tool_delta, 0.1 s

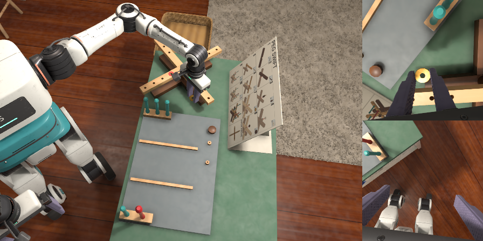R -371 844 124, 0 100 0, -78 0 -63, 128. L 75 1048 677, 1 100 -1, -62 1 78, 29. Base. Camera 1172, 2 88 47, 100 -2 0

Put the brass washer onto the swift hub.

R500500500500500500500 L479544494499500500471
